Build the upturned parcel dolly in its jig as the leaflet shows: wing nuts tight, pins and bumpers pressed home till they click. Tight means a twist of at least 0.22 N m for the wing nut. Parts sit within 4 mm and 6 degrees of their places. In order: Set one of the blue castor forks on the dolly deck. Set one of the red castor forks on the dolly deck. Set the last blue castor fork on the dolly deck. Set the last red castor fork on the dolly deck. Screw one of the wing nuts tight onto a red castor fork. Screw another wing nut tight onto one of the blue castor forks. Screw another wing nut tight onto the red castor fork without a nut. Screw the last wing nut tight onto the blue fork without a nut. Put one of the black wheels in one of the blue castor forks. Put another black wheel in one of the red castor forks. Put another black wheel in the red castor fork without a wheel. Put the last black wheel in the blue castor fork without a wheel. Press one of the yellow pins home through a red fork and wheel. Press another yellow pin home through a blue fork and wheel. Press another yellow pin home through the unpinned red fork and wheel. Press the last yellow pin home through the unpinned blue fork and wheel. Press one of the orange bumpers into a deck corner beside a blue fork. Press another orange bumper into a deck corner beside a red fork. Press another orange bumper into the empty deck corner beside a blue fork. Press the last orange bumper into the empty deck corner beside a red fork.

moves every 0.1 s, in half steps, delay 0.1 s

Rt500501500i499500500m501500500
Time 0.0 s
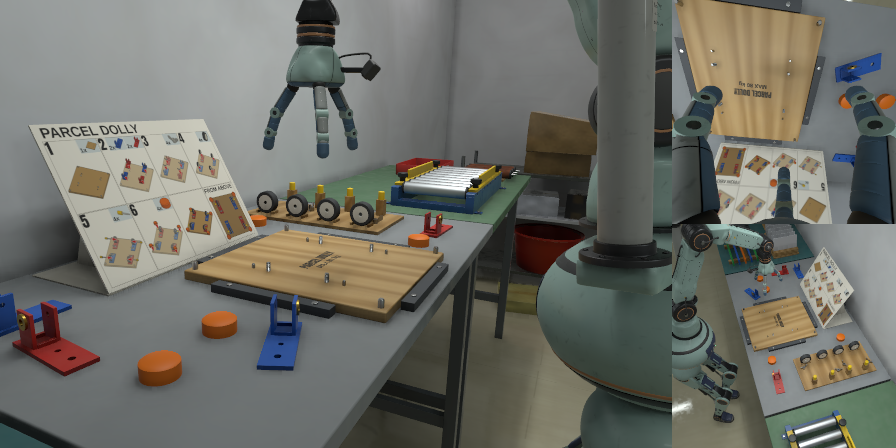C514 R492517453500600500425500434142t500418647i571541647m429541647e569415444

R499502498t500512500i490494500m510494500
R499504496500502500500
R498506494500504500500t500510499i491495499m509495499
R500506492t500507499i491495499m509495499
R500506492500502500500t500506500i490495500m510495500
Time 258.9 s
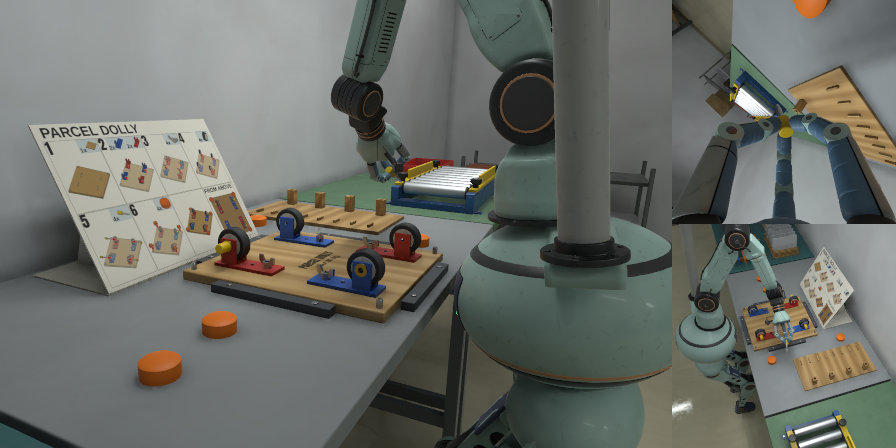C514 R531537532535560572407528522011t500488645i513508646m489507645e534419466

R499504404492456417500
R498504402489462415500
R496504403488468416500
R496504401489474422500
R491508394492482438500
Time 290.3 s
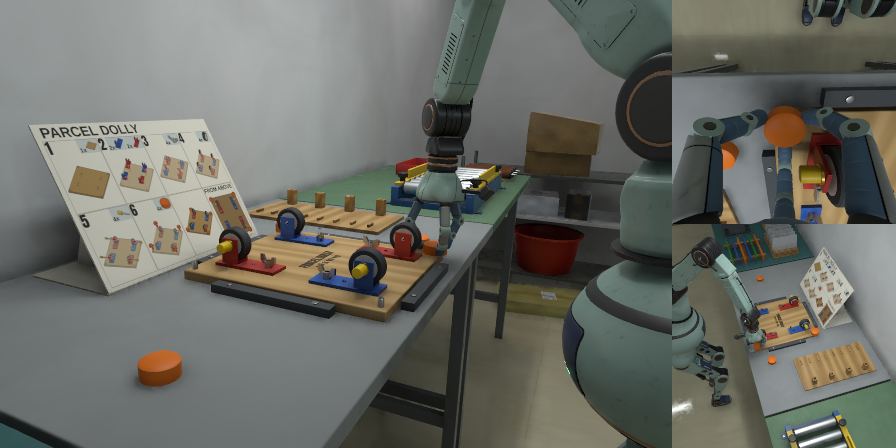C514 R552569494499600498417498445046t500469645i527516646m474517646e567433452

R498428499i501501500m498501500
R482430495t500498501i502501500m497501500
R464444492t500497501m497501500
R441468484t500497501i502501500m497501500
R425490479t500498501m498501501
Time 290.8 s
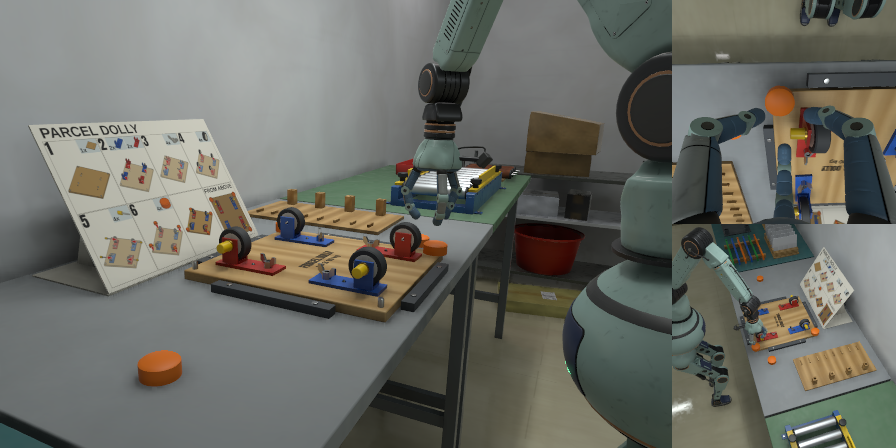C514 R548553493499600499417498445052t500467646i530517646m471517646e570424442

R430508481
R445518485
R471522492
R489524499
R502518506
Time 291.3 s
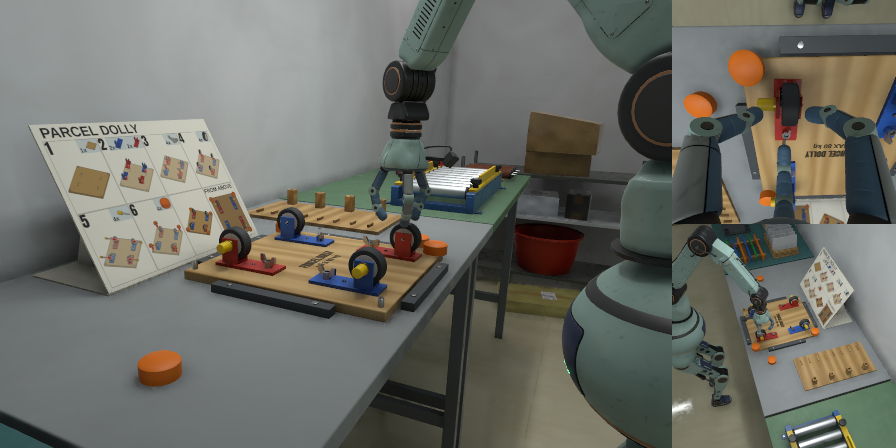C514 R532555488500600498417499445056t500465647i531518646m469518647e563427440

R506508513
R506504513
R505502509
hold
hold
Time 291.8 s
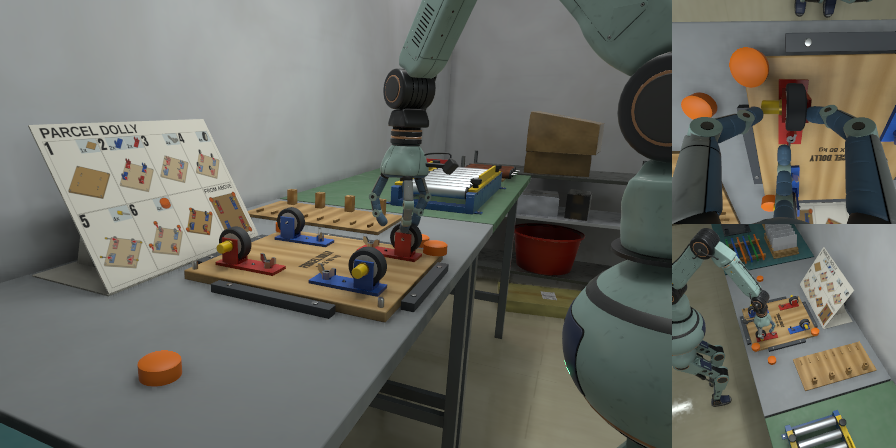C514 R533557491499600498417498445056t500465647i531518646m469518647e562429443

hold
Ri500499501
hold
R498498499
R497492497
R499482498
